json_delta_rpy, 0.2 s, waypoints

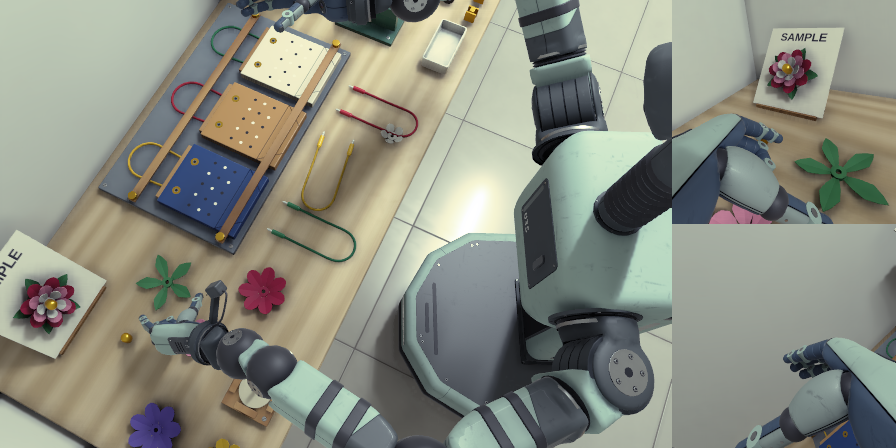R 549 -213 361, 79 60 9, 60 -73 -32, 81, tips 13 -10 103, 18 89 104, 3 90 105, -11 90 102. L 715 117 31, 29 -65 -70, -91 -41 -1, 58, tips 13 9 104, 13 -87 104, 5 -37 62, -8 -34 56. Base. Camera 434 296 945, 1 -35 -94, -100 -3 0

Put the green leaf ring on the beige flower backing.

{"right": {"position": {"x": 0.2, "y": -0.2, "z": -0.1}, "rotation": {"roll": -0.1, "pitch": 0.1, "yaw": 0.0}}, "left": {"position": {"x": 3.4, "y": -8.2, "z": -5.9}, "grip": 0.68, "thumb": {"thumb_x": 0.0, "thumb_y": -3.0, "thumb_z": 1.0}, "index": {"index_x": 0.0, "index_y": 3.0, "index_z": 1.0}, "middle": {"middle_x": 0.0, "middle_y": 0.0, "middle_z": -0.5}, "ring": {"ring_x": 0.0, "ring_y": 0.0, "ring_z": -0.8}}}
